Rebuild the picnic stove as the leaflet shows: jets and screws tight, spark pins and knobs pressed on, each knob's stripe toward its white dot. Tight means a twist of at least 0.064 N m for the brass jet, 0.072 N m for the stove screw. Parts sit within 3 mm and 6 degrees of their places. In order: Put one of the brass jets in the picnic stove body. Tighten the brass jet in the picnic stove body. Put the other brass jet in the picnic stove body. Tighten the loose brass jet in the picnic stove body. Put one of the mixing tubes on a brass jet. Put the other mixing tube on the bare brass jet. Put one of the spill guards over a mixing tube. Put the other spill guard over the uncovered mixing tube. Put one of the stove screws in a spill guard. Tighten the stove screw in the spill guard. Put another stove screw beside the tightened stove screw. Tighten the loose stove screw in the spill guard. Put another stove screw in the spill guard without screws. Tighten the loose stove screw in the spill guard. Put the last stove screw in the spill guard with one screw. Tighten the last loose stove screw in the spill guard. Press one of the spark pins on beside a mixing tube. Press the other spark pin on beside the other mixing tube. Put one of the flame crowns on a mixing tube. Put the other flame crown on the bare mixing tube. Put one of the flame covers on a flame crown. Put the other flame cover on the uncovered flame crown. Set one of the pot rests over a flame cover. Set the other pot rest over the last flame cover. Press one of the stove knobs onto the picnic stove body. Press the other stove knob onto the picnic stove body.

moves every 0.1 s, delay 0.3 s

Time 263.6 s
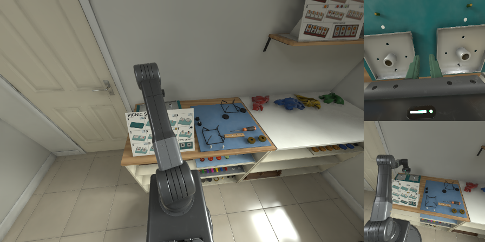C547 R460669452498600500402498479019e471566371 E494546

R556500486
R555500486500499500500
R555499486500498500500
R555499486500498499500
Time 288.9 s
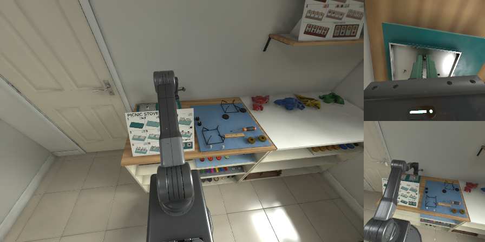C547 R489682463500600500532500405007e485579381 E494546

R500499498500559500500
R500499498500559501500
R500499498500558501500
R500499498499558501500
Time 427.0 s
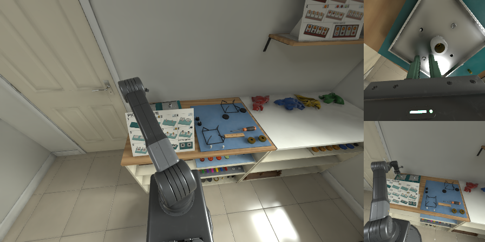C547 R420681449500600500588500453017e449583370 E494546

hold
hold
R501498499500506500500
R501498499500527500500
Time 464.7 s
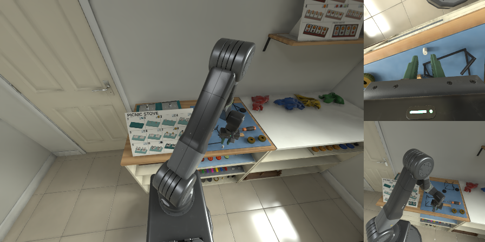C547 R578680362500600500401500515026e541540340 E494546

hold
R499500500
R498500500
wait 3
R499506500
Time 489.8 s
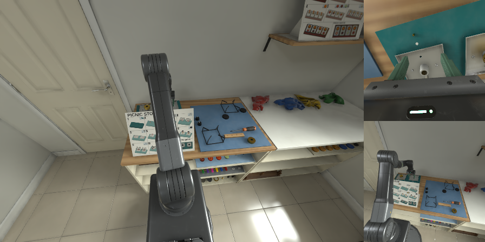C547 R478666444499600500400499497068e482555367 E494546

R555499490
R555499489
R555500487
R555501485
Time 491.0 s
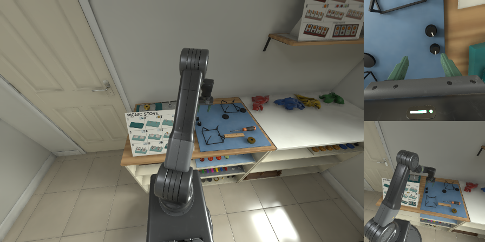C547 R551668427499600500400499497068e519551362 E494546

R546505469
R546505469
R546506469
R546506470
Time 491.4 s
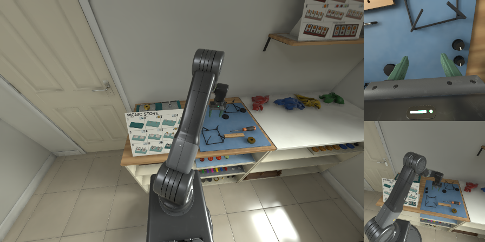C547 R569670417499600500400499497068e531551358 E494546

R547505469
R547505469
R546505469
R546505470
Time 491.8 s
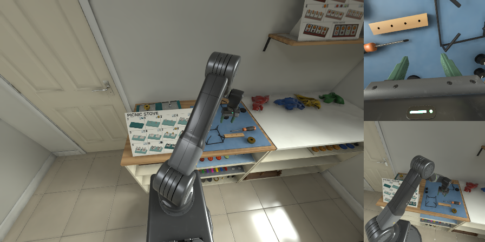C547 R589673404499600500400499497068e543552354 E494546

R546505470
R545507470
R543509471
R536511476
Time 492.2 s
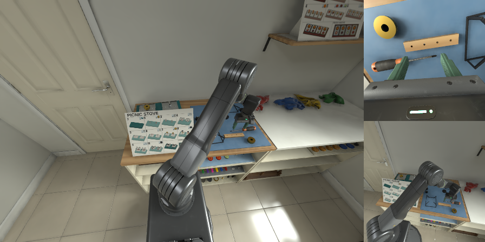C547 R612676390499600500400499497068e555556349 E494546

R522513485
R509512493
R502507497
hold
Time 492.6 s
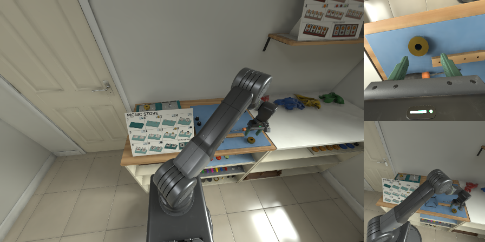C547 R630680379499600500400499497068e567563344 E494546

hold
hold
hold
hold
R497499500
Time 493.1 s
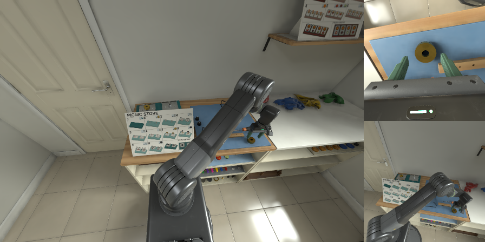C547 R633683377500600500400500497068e569566344 E494546

hold
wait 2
R499505497
R499511497500501499500
R499515497
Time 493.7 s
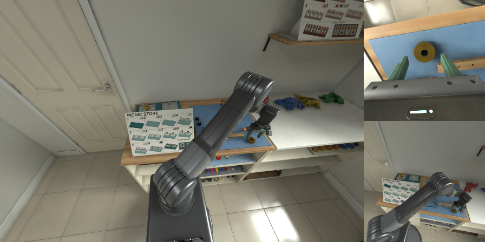C547 R632683377500600500400500497068e569565344 E494546

R498515498
R499513498
R499510499
R499506499
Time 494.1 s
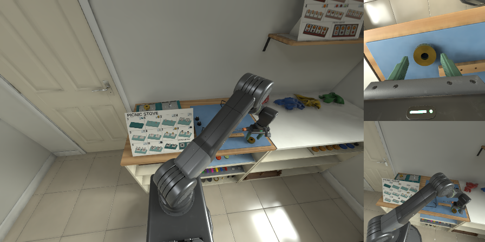C547 R632687377500600500400500498068e570567345 E494546

R499502499
hold
R499499499501500500460
R499499499500500500460
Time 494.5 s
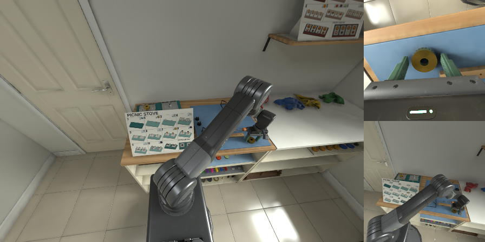C547 R632692376500600500400500498068e571570346 E494546

R499499500500500500460
R499499500
R499499499500500500460
R499499499500500500490
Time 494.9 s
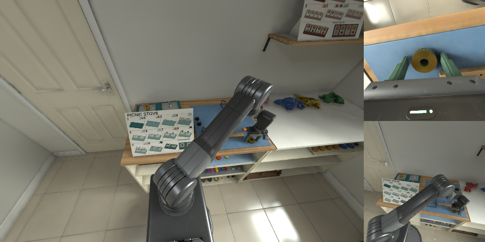C547 R632692376500600500400500498068e571570346 E494546

R500499499500500500490
R500499499500500500490
hold
R499499499
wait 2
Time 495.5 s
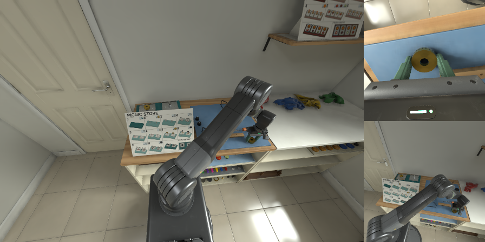C547 R632693376500600500400500498052e571570346 E494546

hold
R499489499
R497479501
R488471508
R476470517
R465477526
R457487531
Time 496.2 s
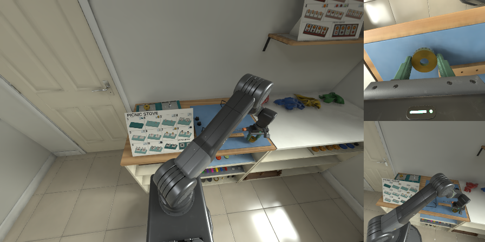C547 R631687377500600500400500498052e570568345 E494546

R454493533
R455494533
R455494533
R455494533
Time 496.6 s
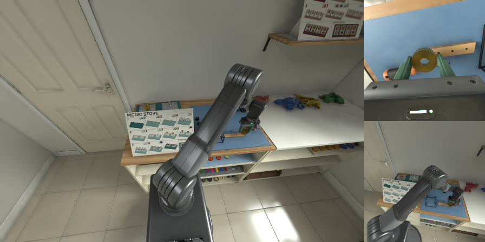C547 R616680388500600500400500498052e560560348 E494546

R454493534
R455493534
R455493533
R454493532
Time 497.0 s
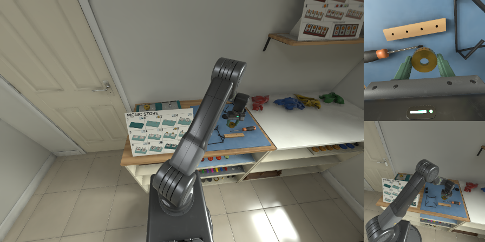C547 R597678403500600500400500498052e548557355 E494546

R453493531
R452494530
R452494529
R451494528
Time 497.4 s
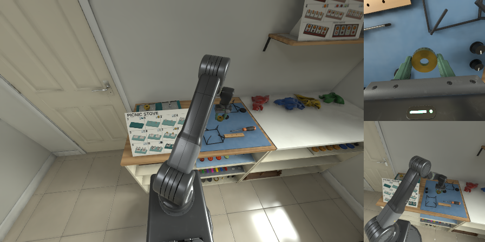C547 R580676416500600500400500498052e536556361 E494546

R450493526
R449494524
R449493523
R448494522
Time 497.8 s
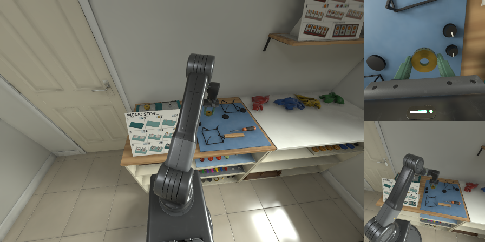C547 R557674430500600500400500498052e524556366 E494546

R447493520
R447494520
R447494519
R447494519
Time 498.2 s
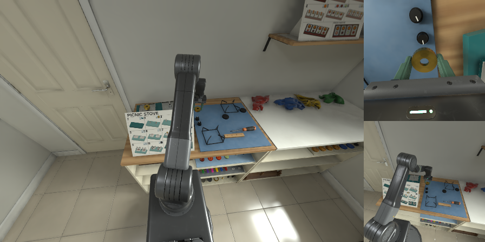C547 R535672440501600500400501498052e512557369 E494546

R447493519
R448494520
R448494520
R448495519
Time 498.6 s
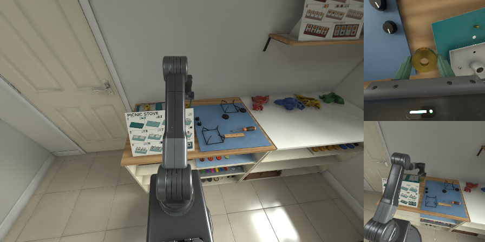C547 R513670448501600500400501498052e499560372 E494546

R450497518
R455500516
R469506511
R484510506
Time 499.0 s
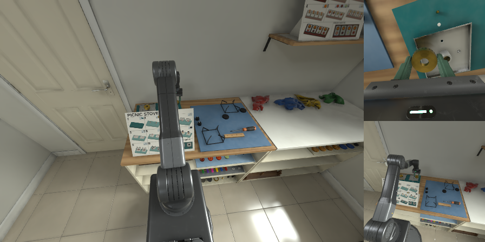C547 R490668457501600500400501498052e488565374 E494546

R495508502
hold
hold
hold
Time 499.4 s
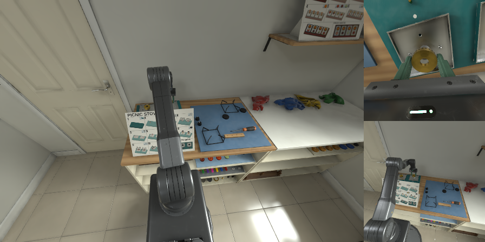C547 R479671461501600500400501498052e481572377 E494546

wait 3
R501499498
hold
R501498499
hold
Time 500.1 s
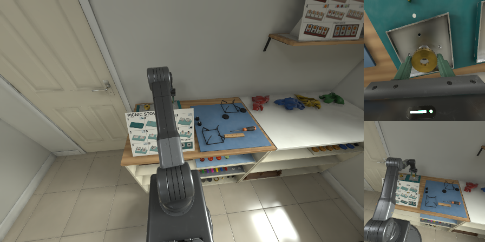C547 R479672461500600500400500498052e480573377 E494546

hold
R500500498
R500502498
R500503499
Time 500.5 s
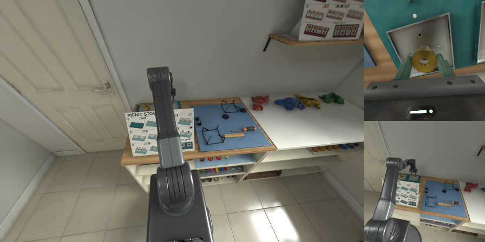C547 R479672461500600500400500498052e480573377 E494546

R500503499
R500503499
R500503499
R500503499
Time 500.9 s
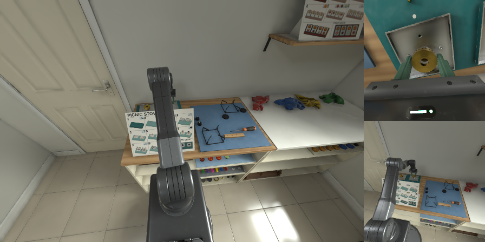C547 R479673461500600500400500498052e480573378 E494546

R501503499
R501504499
R501504499
R500502499
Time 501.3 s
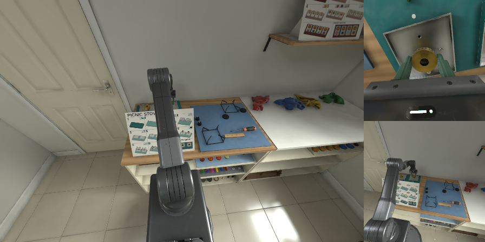C547 R479675461500600500400500498052e480574378 E494546

hold
hold
R500500499501500500514
R500500499501500500511
hold
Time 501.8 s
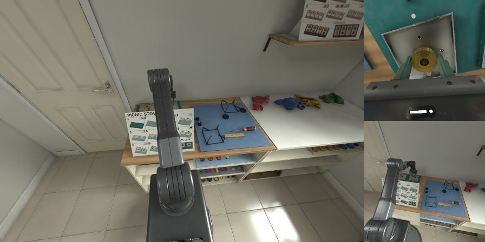C547 R479677461500600500400500498052e480575379 E494546

hold
hold
hold
R501495499
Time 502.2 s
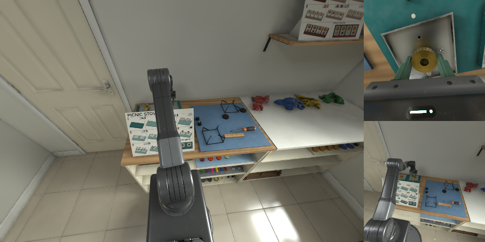C547 R479677461500600501400500498055e480575379 E494546

R501487499
R503479498
R506474497
R518479496500500500513
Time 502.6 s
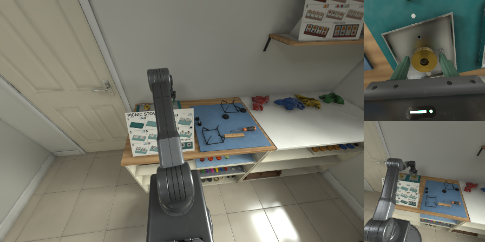C547 R479676461500600501400500498063e480575378 E494546

R536489493
R549498491
R553501490
R553503490
